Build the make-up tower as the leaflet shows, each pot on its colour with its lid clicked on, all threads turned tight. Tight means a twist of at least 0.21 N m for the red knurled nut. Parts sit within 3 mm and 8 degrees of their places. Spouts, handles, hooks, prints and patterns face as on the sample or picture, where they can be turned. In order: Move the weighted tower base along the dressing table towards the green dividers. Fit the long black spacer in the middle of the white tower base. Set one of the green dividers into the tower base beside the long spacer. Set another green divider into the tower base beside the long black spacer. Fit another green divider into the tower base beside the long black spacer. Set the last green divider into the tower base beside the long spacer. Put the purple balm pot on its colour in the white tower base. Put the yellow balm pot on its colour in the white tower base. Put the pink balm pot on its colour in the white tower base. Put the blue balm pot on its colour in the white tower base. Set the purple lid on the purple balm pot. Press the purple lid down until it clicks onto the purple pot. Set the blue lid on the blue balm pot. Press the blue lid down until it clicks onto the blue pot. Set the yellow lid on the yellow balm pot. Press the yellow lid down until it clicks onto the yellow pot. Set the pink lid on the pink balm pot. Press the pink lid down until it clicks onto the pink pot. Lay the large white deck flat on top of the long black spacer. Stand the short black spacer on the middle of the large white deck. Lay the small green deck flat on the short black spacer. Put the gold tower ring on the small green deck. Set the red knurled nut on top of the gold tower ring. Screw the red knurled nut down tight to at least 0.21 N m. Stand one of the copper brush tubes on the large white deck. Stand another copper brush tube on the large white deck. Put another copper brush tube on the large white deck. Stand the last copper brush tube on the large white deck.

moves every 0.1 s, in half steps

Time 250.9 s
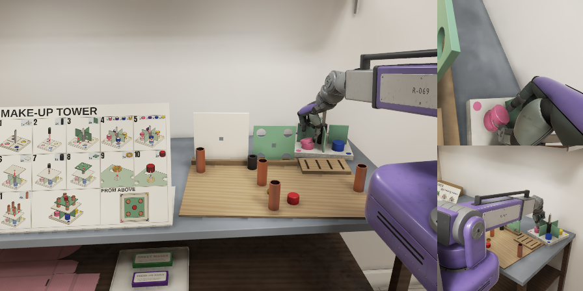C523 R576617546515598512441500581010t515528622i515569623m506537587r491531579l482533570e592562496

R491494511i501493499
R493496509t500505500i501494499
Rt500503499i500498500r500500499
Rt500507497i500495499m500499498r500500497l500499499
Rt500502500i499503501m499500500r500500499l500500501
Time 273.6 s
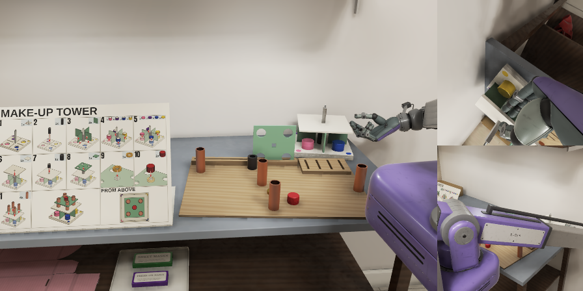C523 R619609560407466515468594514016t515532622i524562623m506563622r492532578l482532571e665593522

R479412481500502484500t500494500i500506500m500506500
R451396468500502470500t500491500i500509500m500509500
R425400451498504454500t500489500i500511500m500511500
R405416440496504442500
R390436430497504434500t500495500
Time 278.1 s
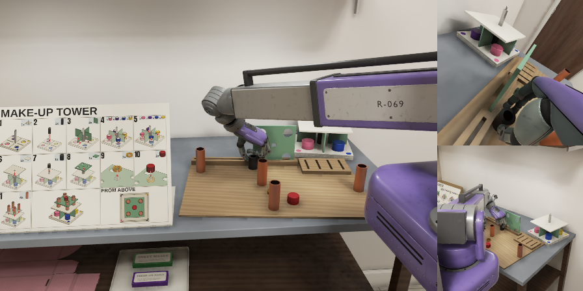C523 R526623515499598518600500504025t515529622i524569623m506568623r492531578l482532570e515569483

R502498500t501513496i499495499m500494498
Rt501511497i499494499r500499496l502499496
R502490500m500494498r500499496l502499496
R502476500t501511497i499493499r500499496
R503456496t501512496r500499496l501499496
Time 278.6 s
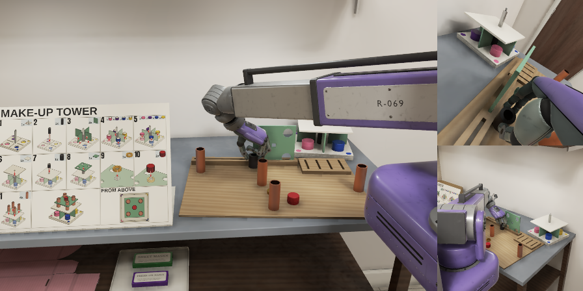C523 R526621515499598518600500504023t515530621i523569623m506568622r492530572l484530564e515567483

R509434491r500499496l501499496
R519410489500498500500t501513496m500493498r500499496
R531386490500494500500r500499496l500500498
R546376496498490500500t501515495i499492499m499492498r500499496
R558380509498486500500t501516494m499492497r500500496l500501499
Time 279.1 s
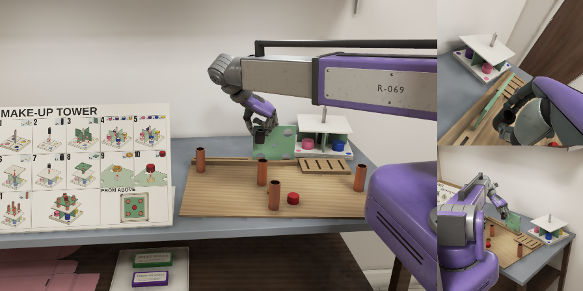C523 R530601513499598518600500507023t515530621i523569623m507568622r492528568l484529559e522547480

R574392529500480500500i499492498
R587410547500474498500r499500497l500501499
R599432562500470498500r499500497l500501499
R605454575500466498500
R607476581502464500500
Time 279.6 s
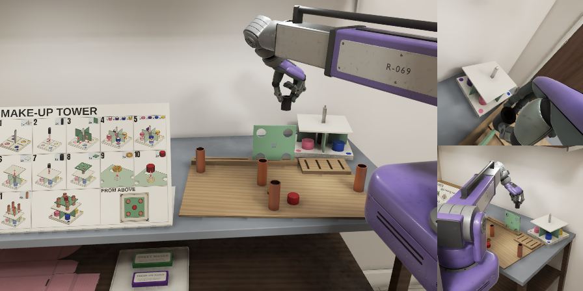C523 R550578524495599515596500527022t515531621i523569622m506567622r492528565l483531557e544530485

R608490587502464500500
R608500589502464500500
R606506589502462500500
R602512584502464502500
R595520578504468501500
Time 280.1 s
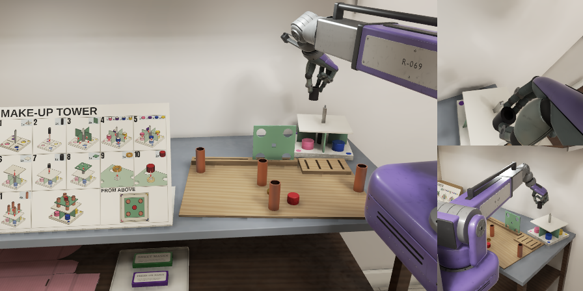C523 R579578548490599512581501559022t515531621i523569622m506567622r492528564l483531556e572530498

R575526563504474499500
R547530538504484499500
R522524517502492500500
R509512505t500515495
hold
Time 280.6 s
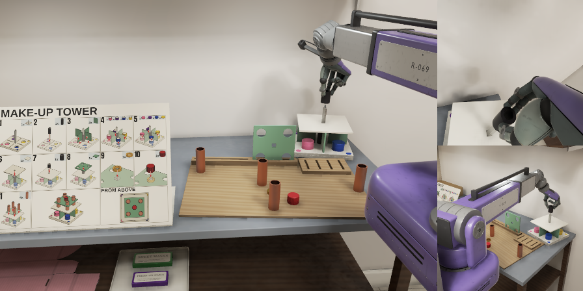C523 R590583557488599512572500569022t515531621i523569622m506567622r492528564l483531556e584535505

R502500498
hold
hold
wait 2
R502498498502500498500
R502502498
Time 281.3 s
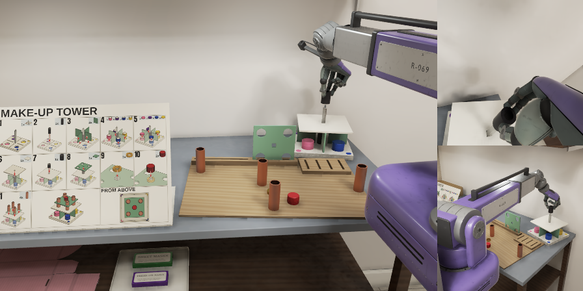C523 R590584557489599513572499569023t514531621i523569622m506568622r492528564l483531556e584535504

R500506498
R502510498
R502510498
R502510498
R502510498
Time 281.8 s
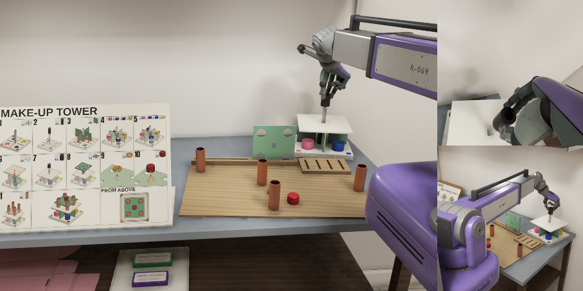C523 R590586557489599513572499569023t514531621i523569622m506568622r492528564l483531556e583538504

R502510498
R502510498
R502510500
hold
hold
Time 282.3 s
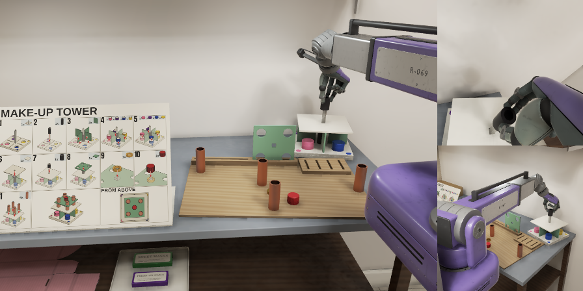C523 R590589557489599513572499569023t514531621i523569622m506568622r492528564l483531556e583540504

R502498498
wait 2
R502512498
R502526498
R502542498
R502550498
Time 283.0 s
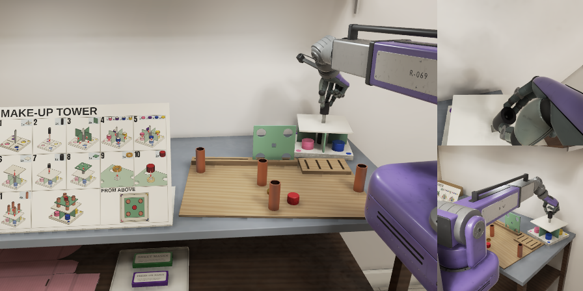C523 R590594557489599513572499569023t514531621i523569622m506568622r492528564l483531556e583544504

R502544498
R502526498
R502512498
hold
hold
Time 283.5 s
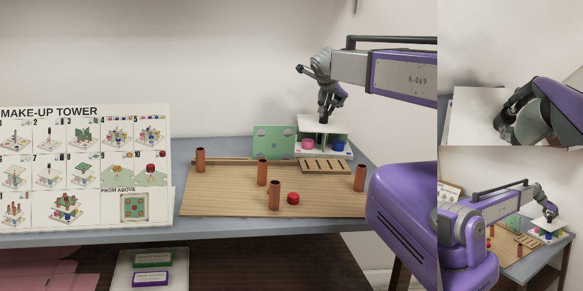C523 R590601557489599513572499569023t514531621i523569622m506567622r492528564l483531556e583550504

R502496500t501511497i499494499m500494498
Rt500504499i500498500m500498499r500500499
Rt500499500i500501500m500501500r500501500
Rr499500500
Ri500501500m500501500r499500500
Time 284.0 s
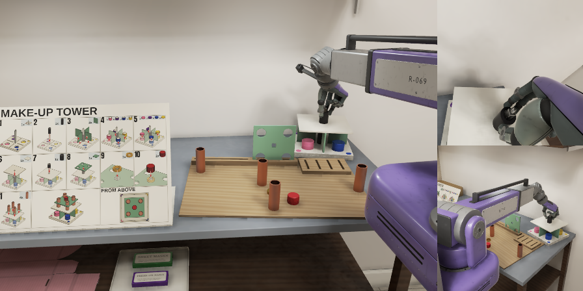C523 R590601557489599513572499569026t514529622i524570623m506569622r492529565l483531556e583550504

Rt500499500i500501500m500501500r500500499
Rt500497500i500503500m500503500
Rt500491500i500507500m500506500r500500503l500500504
Rt501491500i500507500l500500505
Rr500502510l500501510
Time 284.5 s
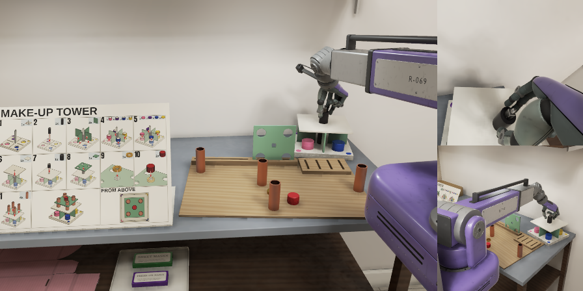C523 R590601557489599513572499569035t514524622i524575623m506573622r492529566l482531558e583550504

R502492498i500501500l500500505
R502478498m501501500l500501508
R502464498i500498500r500501504l500501506
R502452498
R502448498
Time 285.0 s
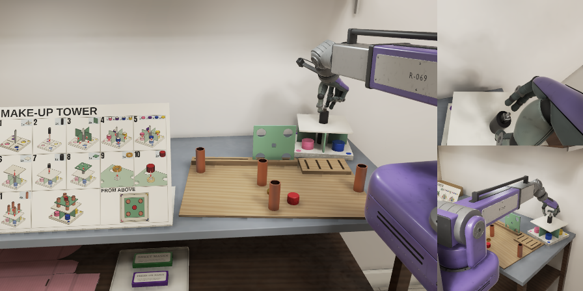C523 R590596557489599513572499569042t515519622i524577623m506576623r492531577l482532569e583545504

R502450500
R495458495500498498500t500502500i500498500m500498500
R484474486500492498500t500506500i500495500m500494500
R462486471499482496500t500509500i500491500m500491500
R435492450497470492500t500510500i500490500m500490500
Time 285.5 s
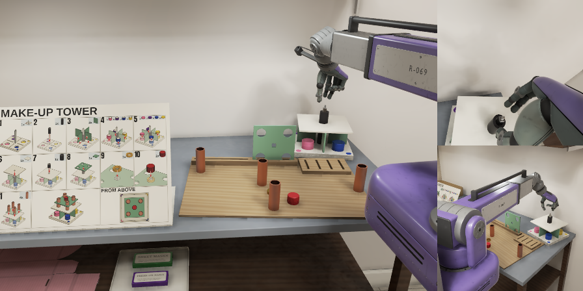C523 R587587555490599512570498572036t515522622i524573623m507573623r492531578l482532570e581538501

R411494433497458490500t500504499i500499500m500499500
R397496425494450489500t500498500i500501500m500501500
R393500419494448489500t500499500i500499500m500498500
R388502418493446491500t500502501
R393510419493448493500
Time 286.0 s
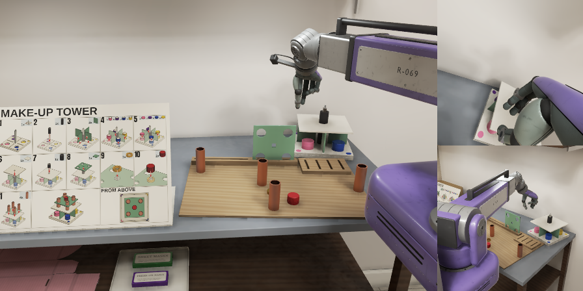C523 R560586535497600505532496595024t515527622i524567623m507566623r492531578l482532570e567537482

R402520426493452495500t500502500i500499500m500499500
R420528440493462495500t501511496i499495499m499495498r500499498l501500499
R451532462494476499500t500501500i500499500m500499500r499500500l500501501
R478530483496488501500t500503499m500499500l500500501
R495516495t500506498i500498499m500497499r500499497l501500498
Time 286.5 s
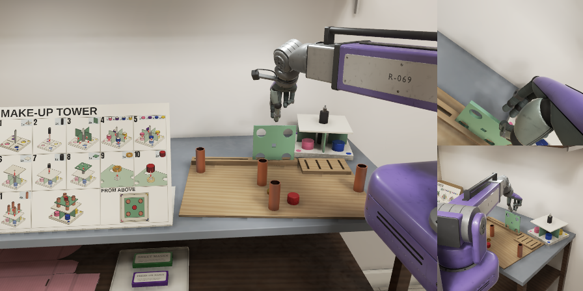C523 R543593523500600500505500600015t515533621i523564623m506563622r491531578l482532570e558542473

R500504498t500498501i500500501m500501501r500501500l500500501
Rt500500501m500499500r500500499
Rt499494502m500503501r500501501
hold
R504504499
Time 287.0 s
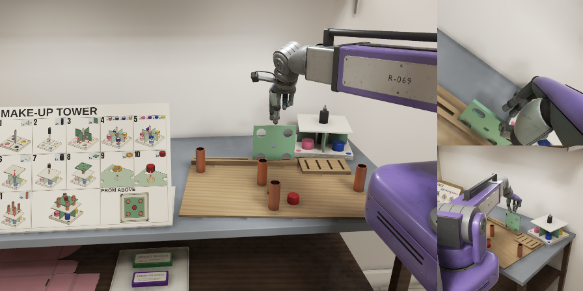C523 R543594522500600500504500600017t515532622i523564623m506563622r491532578l481532570e558542473

R504514499
R502526500
R502532500
R502528500
R502518500t500501500i500497499
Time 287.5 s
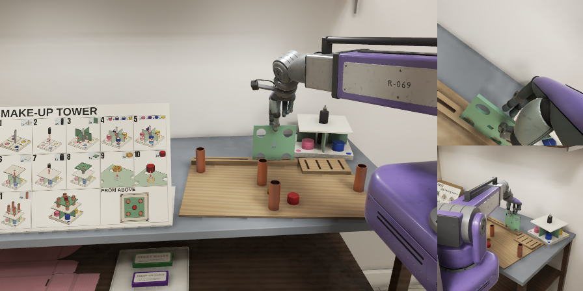C523 R543600523500600500504500600018t515531622i523564623m506564623r491532578l482532570e558548473

R502510500t500504500i500494499m500496500
Rt500505500
R504500497i500498499m500496500
Rt500504500i500498499m500496500
Rt500503500m500496500
